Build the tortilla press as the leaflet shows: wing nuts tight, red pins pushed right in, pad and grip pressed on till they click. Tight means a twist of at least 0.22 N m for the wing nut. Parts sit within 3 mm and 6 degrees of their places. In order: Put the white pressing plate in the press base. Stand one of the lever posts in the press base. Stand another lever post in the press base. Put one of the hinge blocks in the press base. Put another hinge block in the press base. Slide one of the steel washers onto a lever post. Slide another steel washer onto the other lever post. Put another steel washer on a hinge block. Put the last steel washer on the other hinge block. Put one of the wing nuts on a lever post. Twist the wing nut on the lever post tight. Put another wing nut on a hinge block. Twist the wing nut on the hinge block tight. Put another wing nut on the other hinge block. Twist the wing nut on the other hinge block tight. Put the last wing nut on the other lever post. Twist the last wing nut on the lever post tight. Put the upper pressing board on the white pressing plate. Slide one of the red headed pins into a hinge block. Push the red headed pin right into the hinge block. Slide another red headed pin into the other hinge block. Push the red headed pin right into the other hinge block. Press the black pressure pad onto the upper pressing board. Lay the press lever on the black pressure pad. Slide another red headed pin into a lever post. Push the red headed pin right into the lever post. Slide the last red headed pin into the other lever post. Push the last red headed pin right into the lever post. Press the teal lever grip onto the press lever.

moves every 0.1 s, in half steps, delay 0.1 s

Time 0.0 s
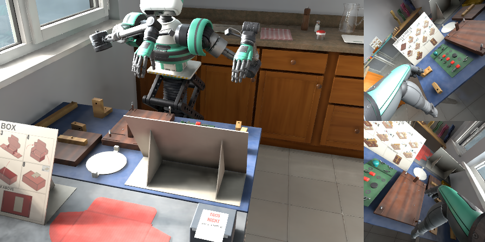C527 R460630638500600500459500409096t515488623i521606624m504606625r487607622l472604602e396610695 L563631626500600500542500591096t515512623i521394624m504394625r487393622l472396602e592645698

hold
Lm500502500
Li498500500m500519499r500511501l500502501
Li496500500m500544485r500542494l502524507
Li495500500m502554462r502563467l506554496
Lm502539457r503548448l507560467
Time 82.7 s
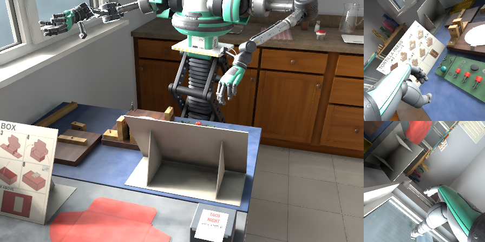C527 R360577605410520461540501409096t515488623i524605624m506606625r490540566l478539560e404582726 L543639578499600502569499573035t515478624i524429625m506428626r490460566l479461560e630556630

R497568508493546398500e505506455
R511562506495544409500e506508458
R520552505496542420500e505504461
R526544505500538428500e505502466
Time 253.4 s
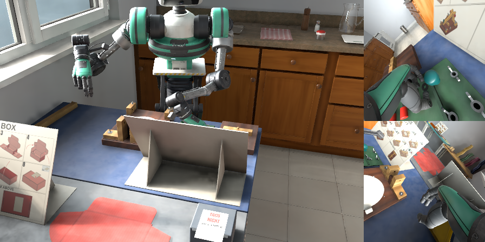C527 R401638595500600500520500402027t515526624i524568625m506568625r490540566l478539559e386638686 L514692574498600500404498529015t517474606i517432608m507457574r490460566l478461559e544646648

L500502500
Lt500499501i500502500
Lt500495500i500505500
hold
Li500505500
Lt500498500i500505500
Li500505500
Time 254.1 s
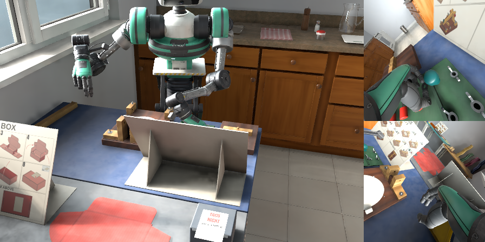C527 R401638595500600500520500402027t515526624i524568625m506568625r490540566l478539559e386638686 L514692574498600500404498529008t517470606i518437608m507457574r490460566l478461559e544646648

Lt500501499i500501499
L499502502t501498498i501502498m500500498r500500497l500499498
Lm500500497l501500497
Lt501496499i501504499m500500497r500500497l501499497
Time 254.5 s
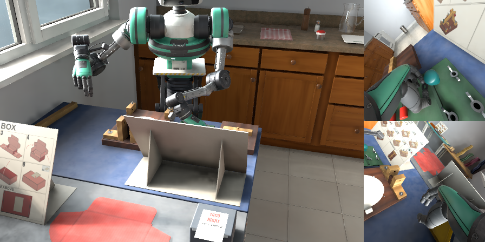C527 R401638595500600500520500402027t515526624i524568625m506568625r490540566l478539559e386638686 L513692574497600500404498529008t517470606i518438607m507457573r490460564l478461558e544646648

Lt500497499m500500497r500500497l501499498
L501502498m500500497r500500497l500500498
Lm500500497r500500497l500500498
hold
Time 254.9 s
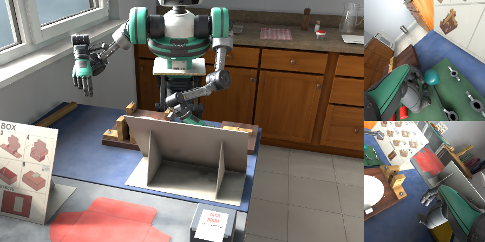C527 R401638595500600500520500402027t515526624i524568625m506568625r490540566l478539559e386638686 L513692574498600500404498529007t518469606i518438608m507457569r490460561l479460555e544646648

L502502501m500500497r500499498l500499498
hold
hold
L500496500m500499499r500499499l500499499
